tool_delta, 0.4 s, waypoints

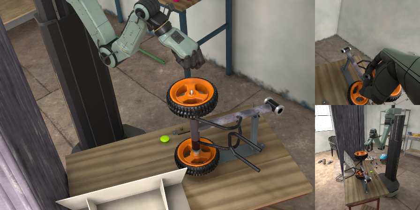R 17 855 1167, 10 99 8, 75 -2 -66, 7, tips 22 37 128, 24 72 130, 8 54 77, -14 50 69. Base. Camera 1959, -8 66 75, 99 12 0

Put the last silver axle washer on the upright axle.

R422556478497505529493t500503499i500498499m500500500r500500500 B500500500
